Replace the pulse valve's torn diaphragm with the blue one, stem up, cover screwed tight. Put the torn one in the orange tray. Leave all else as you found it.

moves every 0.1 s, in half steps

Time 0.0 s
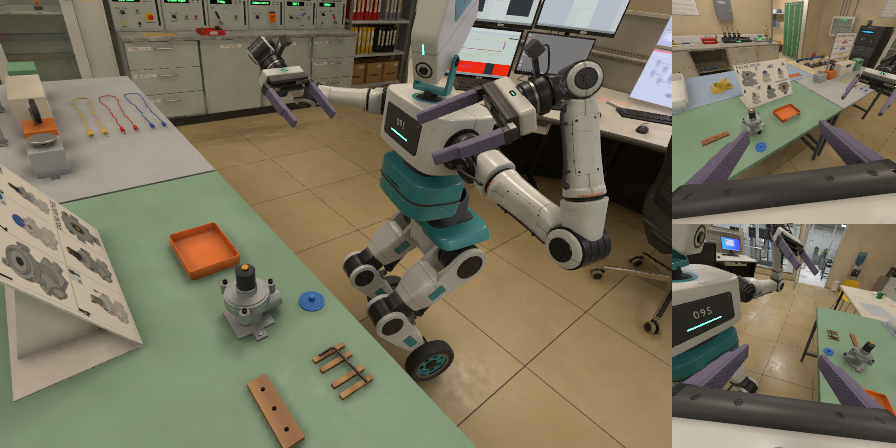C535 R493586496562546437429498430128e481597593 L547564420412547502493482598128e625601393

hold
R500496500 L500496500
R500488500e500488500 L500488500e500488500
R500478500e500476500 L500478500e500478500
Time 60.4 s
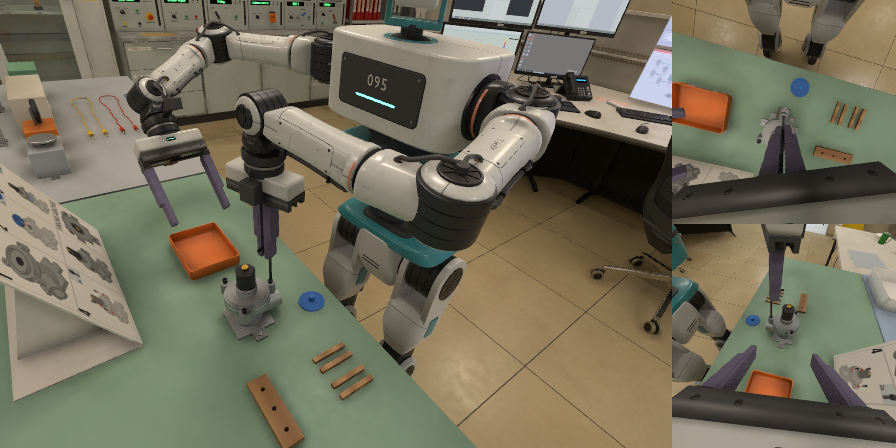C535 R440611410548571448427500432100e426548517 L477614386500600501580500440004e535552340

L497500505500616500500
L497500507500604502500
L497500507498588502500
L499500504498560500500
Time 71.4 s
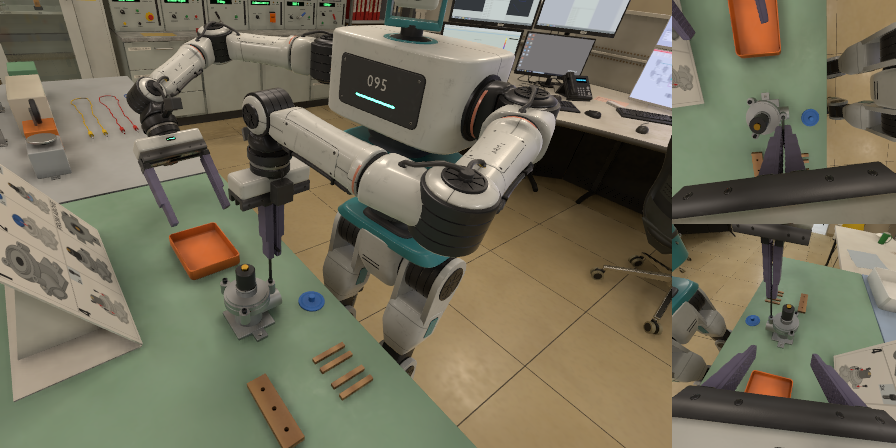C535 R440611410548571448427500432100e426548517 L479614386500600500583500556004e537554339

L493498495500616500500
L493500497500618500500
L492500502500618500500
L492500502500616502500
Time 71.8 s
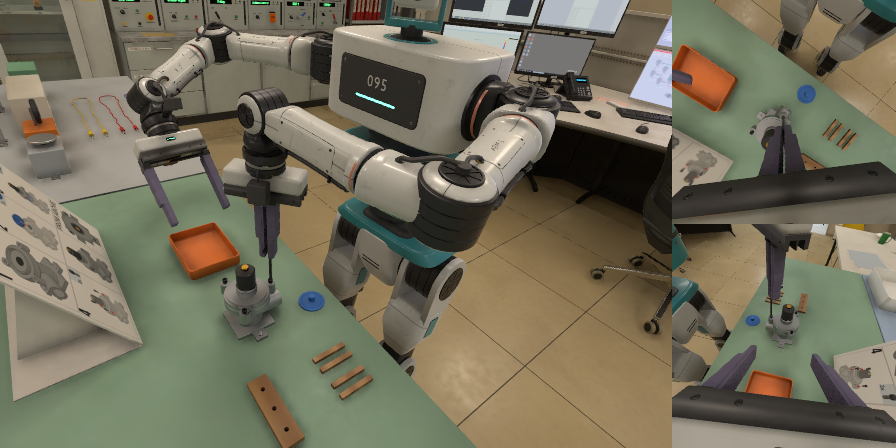C535 R440611410548571448427500432100e426548517 L477613386500600500595500470004e536553340

L495500503500616500500
L495500503500618500500
L495500505500616500500
L497500507500604500500
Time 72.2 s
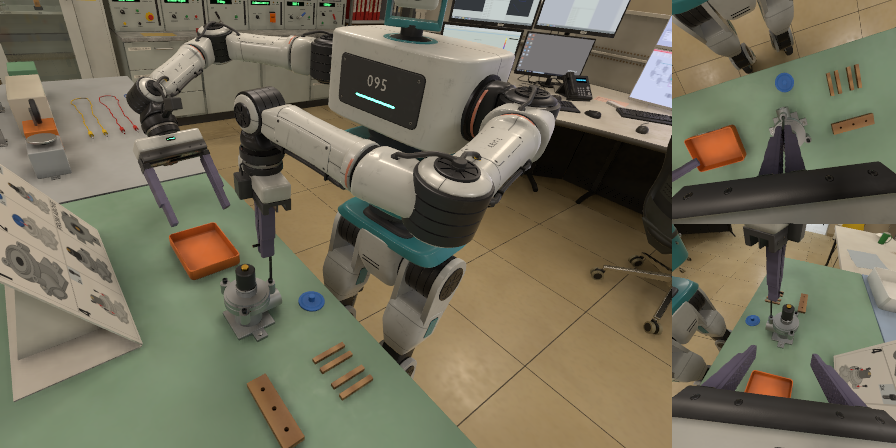C535 R440611410548571448427500432100e426548517 L476614387501600500538500408004e535552340

L497500507500588502500
L499500504500560502500
L500502502500534500500
L500506500500514500500
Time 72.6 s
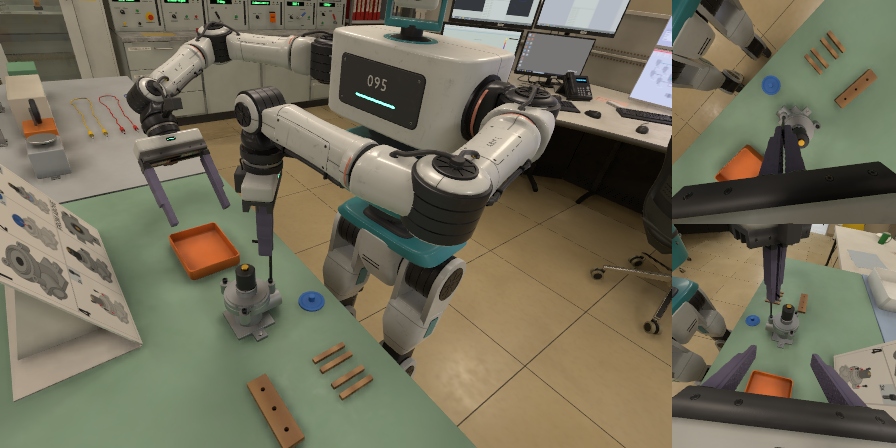C535 R440611410548571448427500432100e426548517 L476614388500600500499500400004e534551341

L500510500500504500500
hold
hold
L502502498500450500500
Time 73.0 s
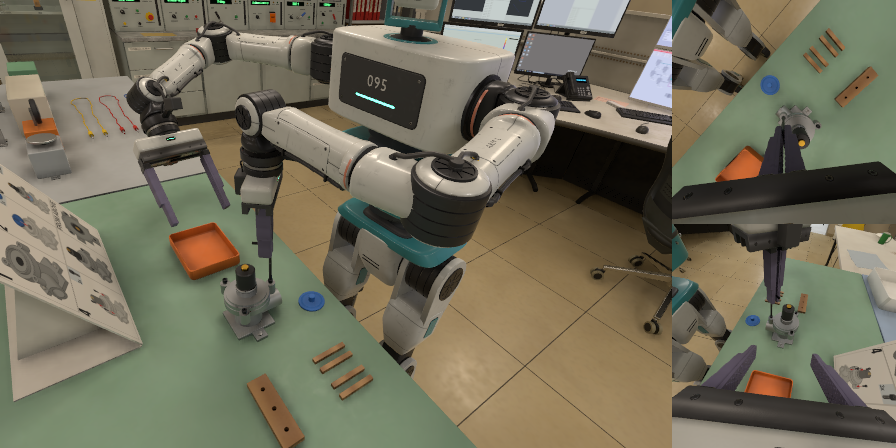C535 R440611410548571448427500432100e426548517 L476615388500600500504500400004e534552341

L503502493500400498500
L503502493502384498500
L505502495500384500500
L507502496500384500500
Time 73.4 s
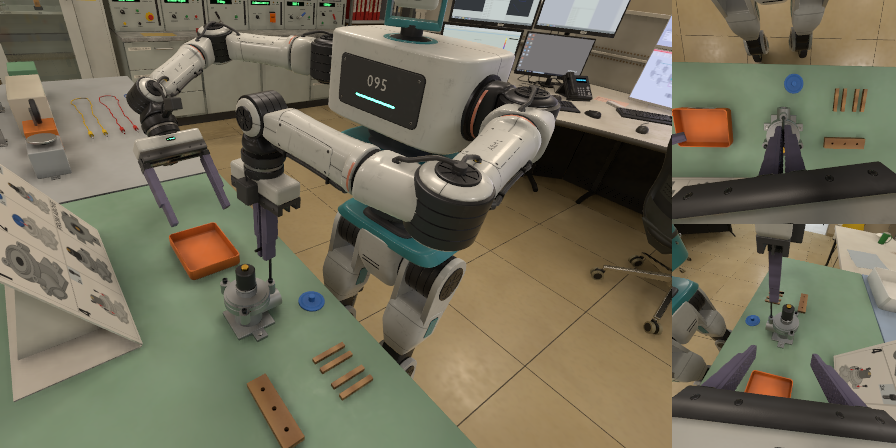C535 R440611410548571448427500432100e426548517 L477615386500600500579500439004e535553340

L507502496500384500500
L508502498502384498500
L508502498502384498500
L509502502500384500500
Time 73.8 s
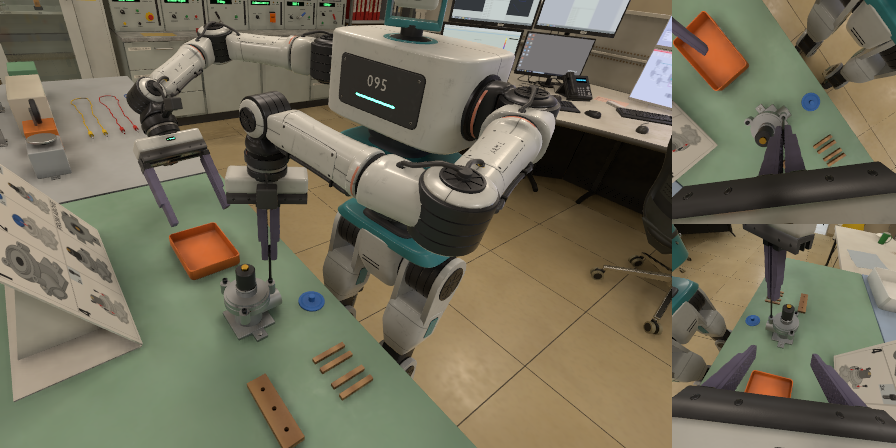C535 R440611410548571448427500432100e426548517 L478615386500600500597500523004e537554339

L507502503500384500500
L507502505500384498500
L505502505502382498500
L504502507500384500500
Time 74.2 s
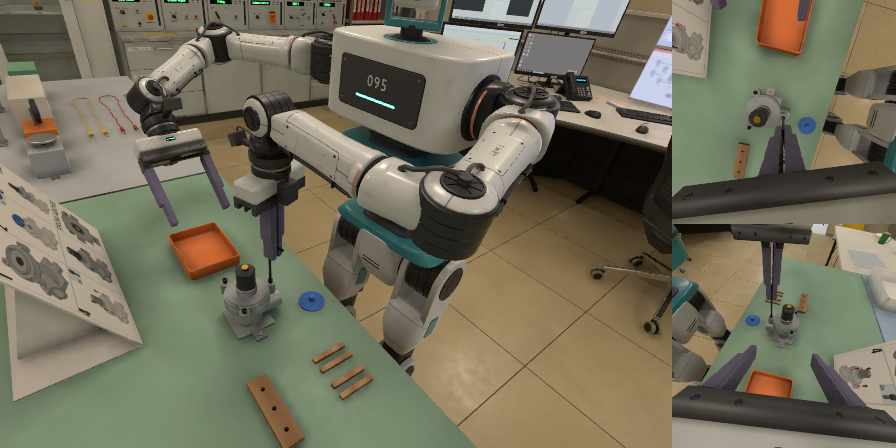C535 R440611410548571448427500432100e426548517 L479615387500600500543500590004e537555339

L504502507500384500500
L502502508500384498500
L499502506500384498500
L497502507500384498500
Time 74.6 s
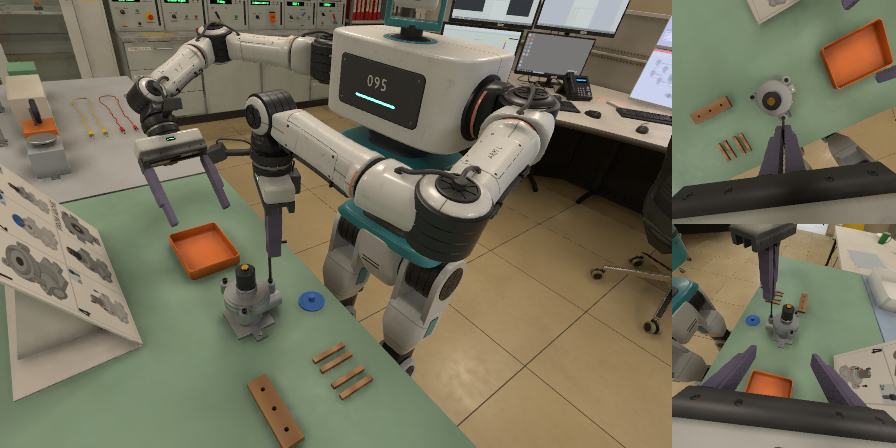C535 R440611410548571448427500432100e426548517 L479615389500600500458500591004e536557340

L497502507500382500500
L495502505500382500500
L495502503502384500500
L494502501502384498500
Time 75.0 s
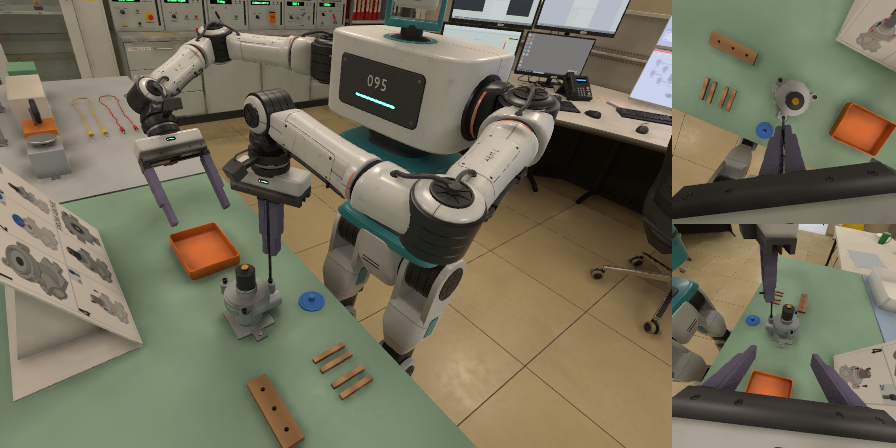C535 R440611410548571448427500432100e426548517 L478615390500600500403499524004e535558341

L492502502500384498500
L494502499500384498500
L493500497500392500500e497518507
L498496498500432500500
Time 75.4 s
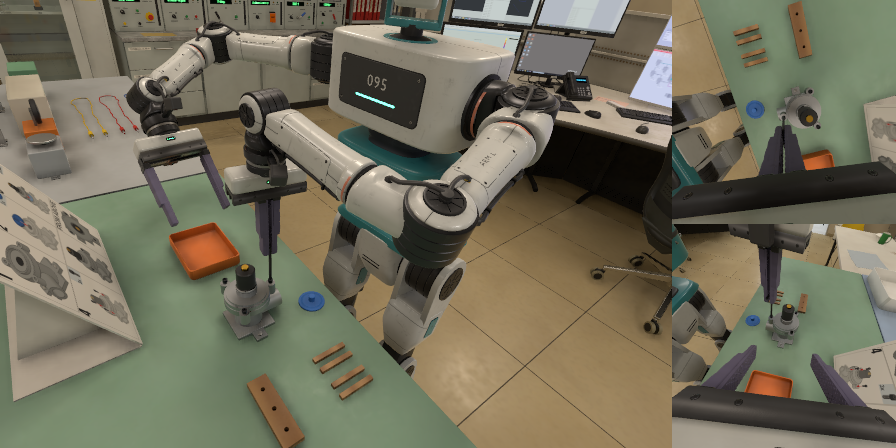C535 R440611410548570448427500432100e426548517 L477615390500600500416500446004e534561342

L500492500500484500500
R500500500 L502490502500546500500
L505494503500594498500e501474494
L506500501500614500500e502462491
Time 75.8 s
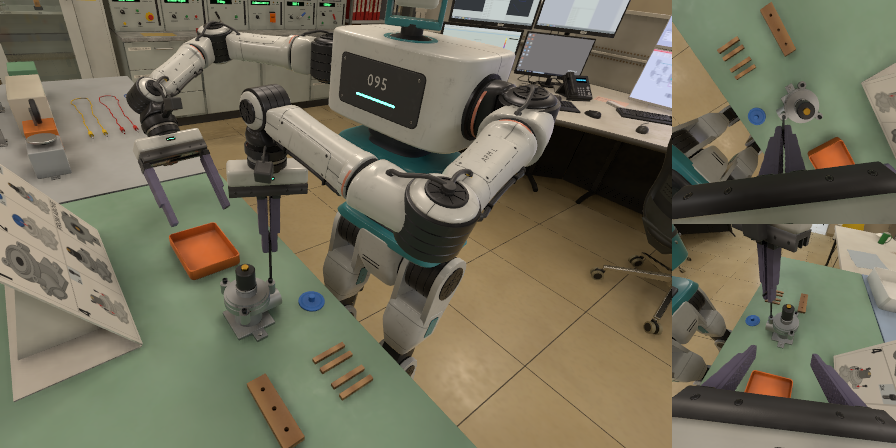C535 R440611410548571448427500432100e426548517 L478613390500600500401500486004e534559342

L508500498500616500500
L508498498500616500500
L507500496500616500500
L505500495502618500500
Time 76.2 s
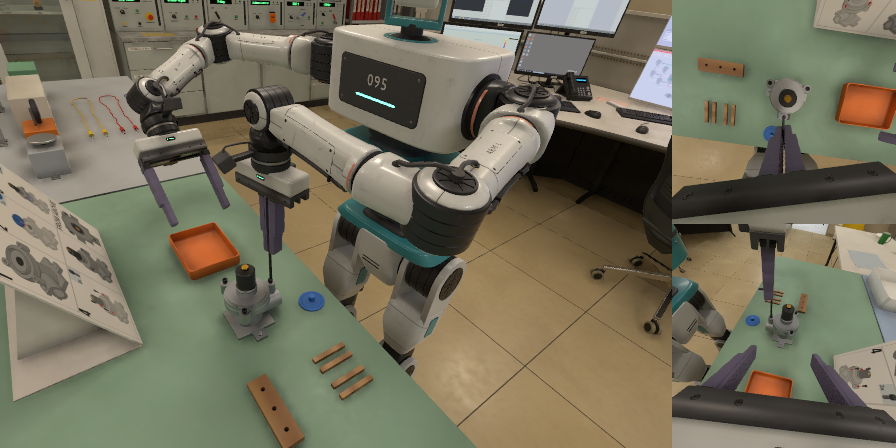C535 R440611410548570448427500432100e426548517 L479613389500600500427500569004e535555341

L505500495502618500500
L503500493500616502500
L500500492500616502500
L500500492500616500500
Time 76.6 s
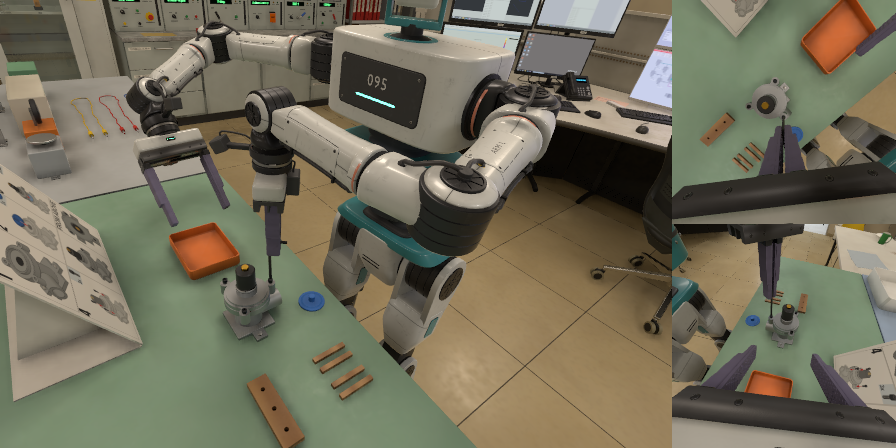C535 R440611410548571448427500432100e426548517 L480613388500600500508500600004e537554339

L498500492500618500500
L497500495500618500500
L495500495500616500500
L493500495500616500500
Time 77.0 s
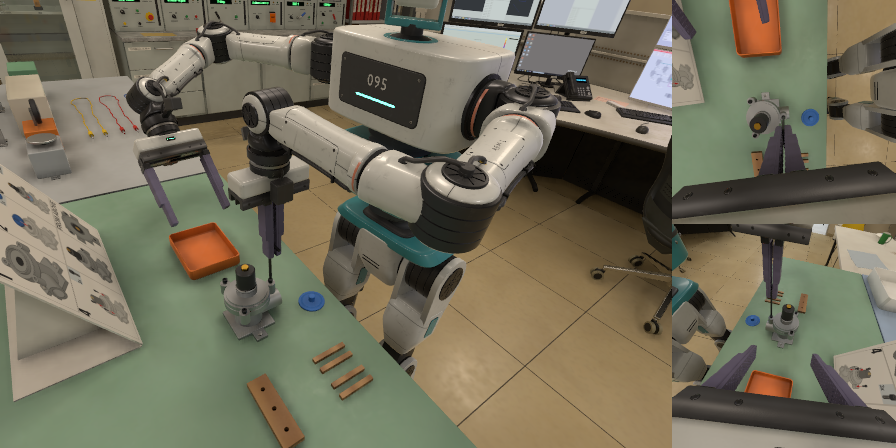C535 R440611410548571448427500432100e426548517 L479613386500600500583500556004e537553339

L493500497500618500500
L494500499500618500500
L494500499500616500500
L492500502500616500500
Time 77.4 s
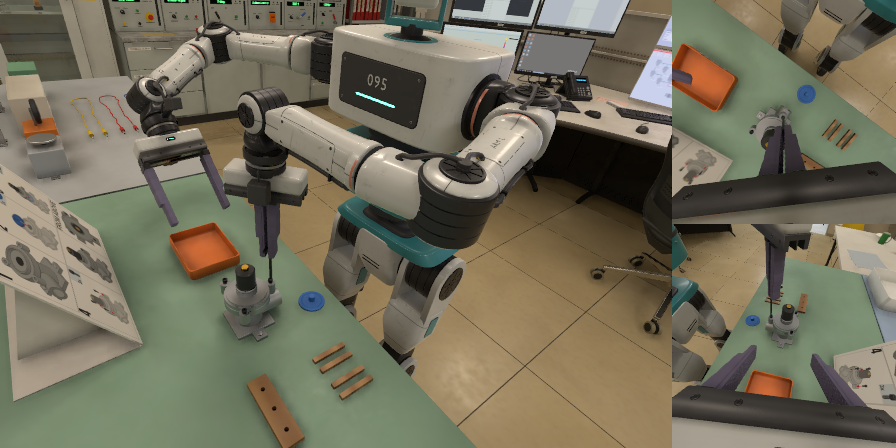C535 R440611410548571448427500432100e426548517 L477613386500600500596500471004e536552340

L493500504500618500500
L495498505500618500500
L495498505500614502500
L497500505500604500500
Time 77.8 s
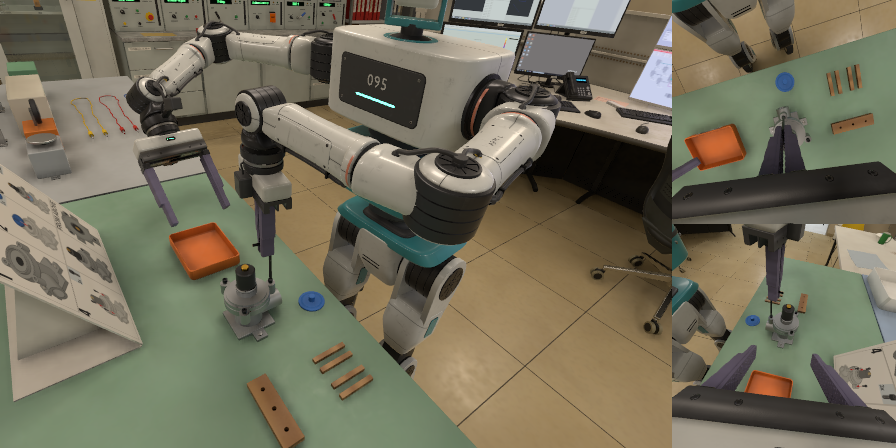C535 R440611410548571448427500432100e426548517 L476613387500600500539500408004e535551340

L499500504500590500500
L499500504500560500500
L500502502500532500500
L500506500500514500500
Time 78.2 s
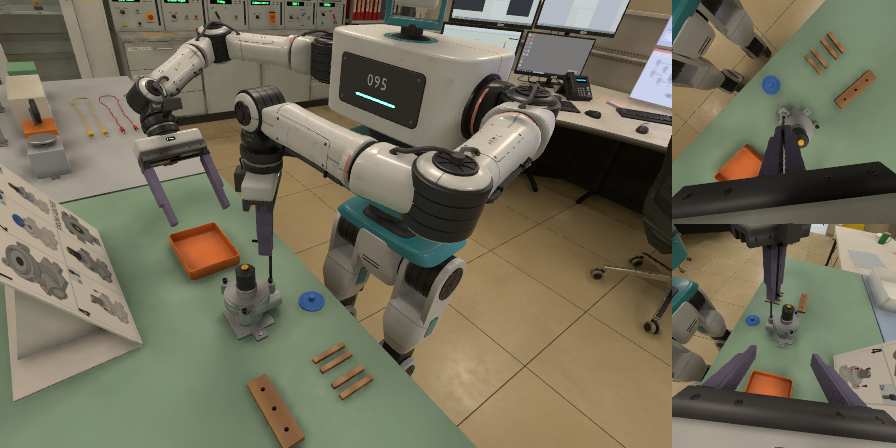C535 R440611410548571448427500432100e426548517 L476614388500600500500500400004e534551341

L500510500
L500508500
L500504500500500500500
hold
hold
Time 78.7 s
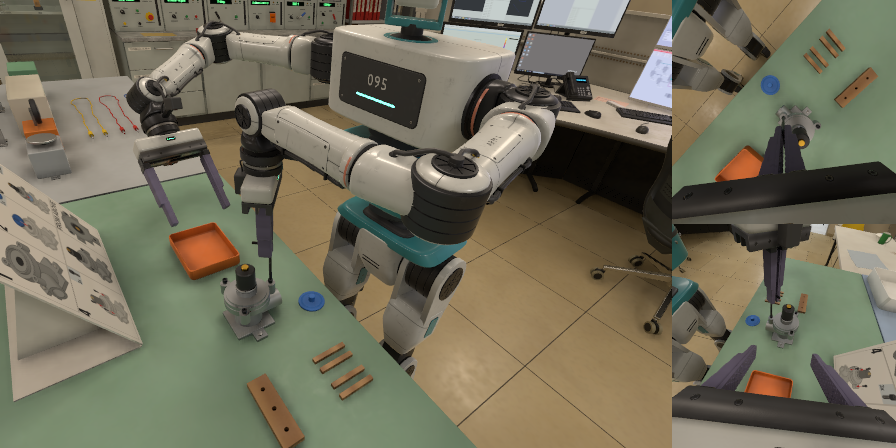C535 R440611410548571448427500432100e426548517 L476615388500600500499500400004e534551341

L502502498500452500500
L503502493500404500500
L503502493500388500500
L505502495500386498500
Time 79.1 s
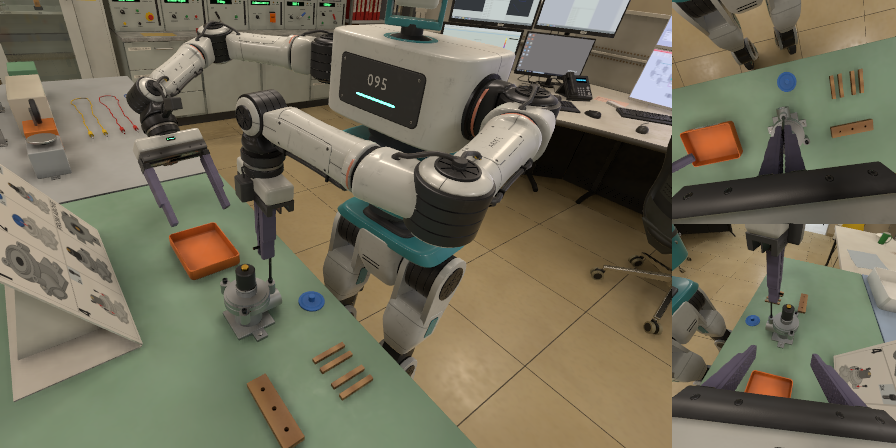C535 R440611410548571448427500432100e426548517 L476615387500600500562500422004e535552340

L505502495500386500500
L507502496500386500500
L508502498502386500500
L508502498502386500500
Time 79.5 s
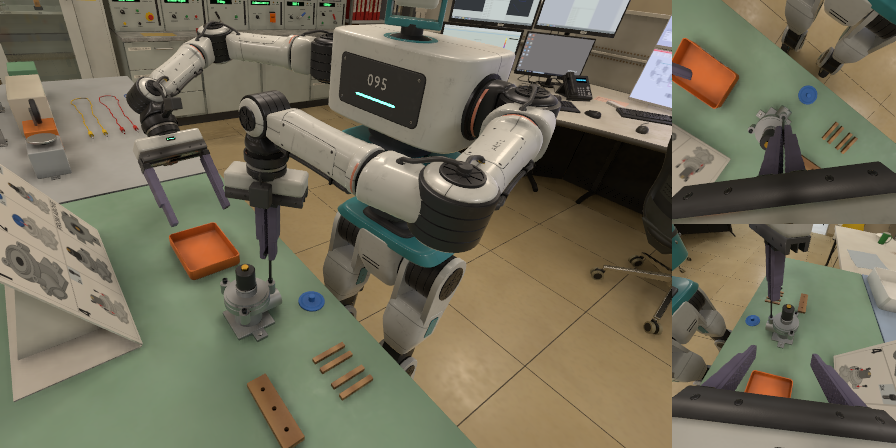C535 R440611410548571448427500432100e426548517 L478615386500600500600500497004e536553339

L508502500500386498500
L507502503500386498500
L507502505500386500500
L505502505500386500500
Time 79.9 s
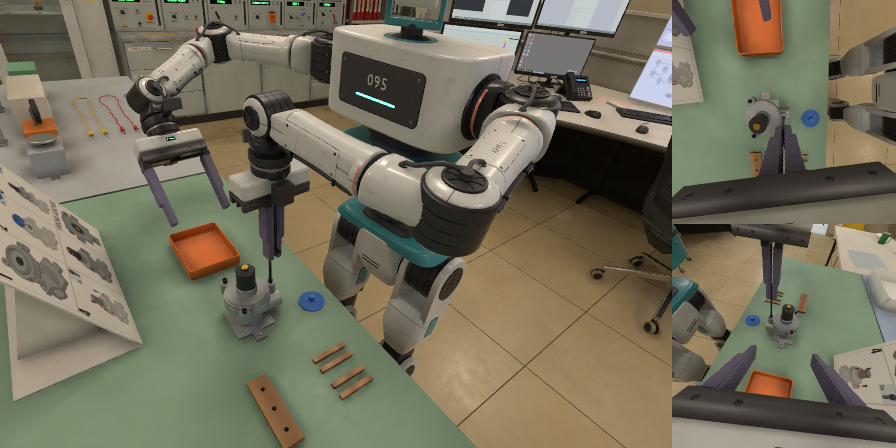C535 R440611410548571448427500432100e426548517 L479615387500600500567500574004e537554339

L503502505500386500500
L504502507500388498500
L502502508500388500500
L500502508500386500500
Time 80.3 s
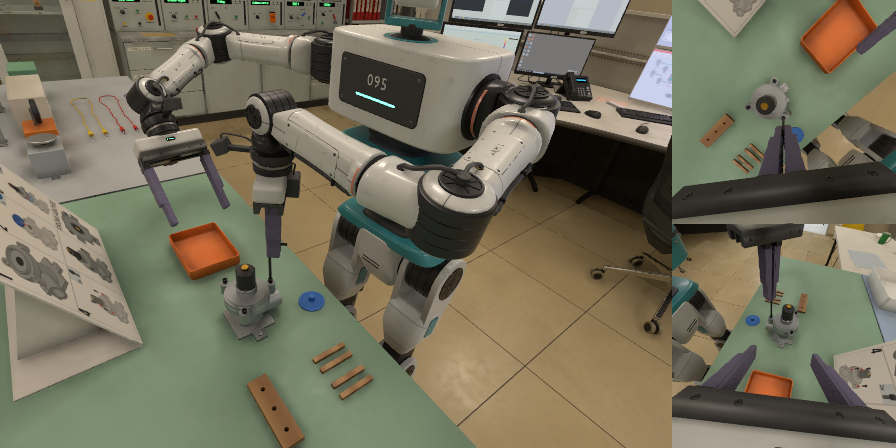C535 R440611410548571448427500432100e426548517 L480615388500600500487500599004e537555340

L499502506502386500500
L497502507502386500500
L495502505500386498500
L495502505500388498500
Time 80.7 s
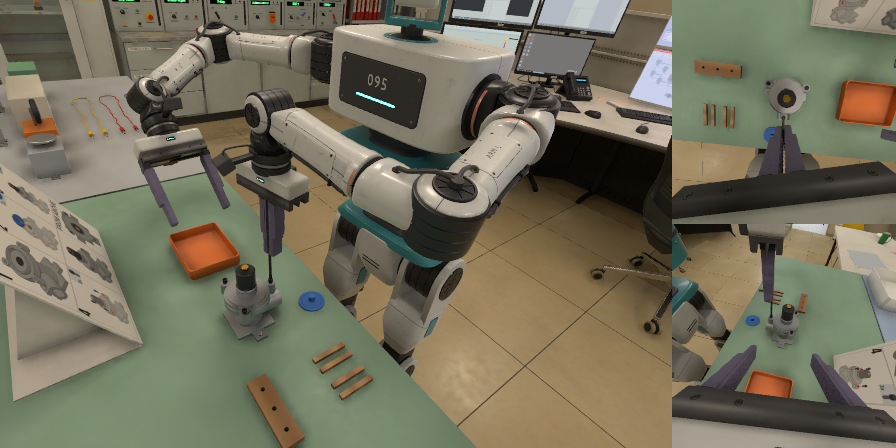C535 R440611410548571448427500432100e426548517 L479614390500600500416500554004e535557341

L493502504500388500500
L494502501500394500500
L496502501500434500500
L498502500500478500500
